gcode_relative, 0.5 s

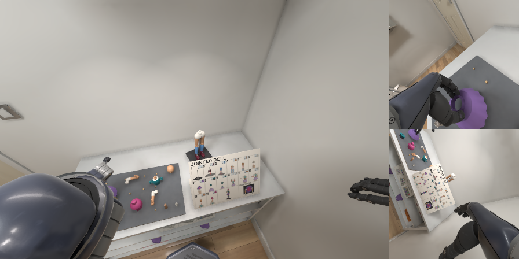R 358 -363 495, 30 -17 -94, 51 86 0, 96, tips 15 -12 123, 21 106 124, 4 106 125, -13 107 122, -28 104 102. L 194 635 99, 0 0 -100, 51 -86 0, 34, tips 14 -12 125, 24 -60 125, 6 -61 126, -10 -41 58, -21 -41 53. Base. Camera 109 30 850, 69 27 -68, 36 -93 0

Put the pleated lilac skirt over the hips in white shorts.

T1 G91 G1 X0.0 Y0.3 Z0.1
T2 G91 G1 X12.5 Y-10.0 Z10.5 A0.0 B0.0 C0.0 S18.8
T2 M100 (ring) -0.8 -2.3 -1.9
T2 M100 (little) -0.5 -1.1 -1.9
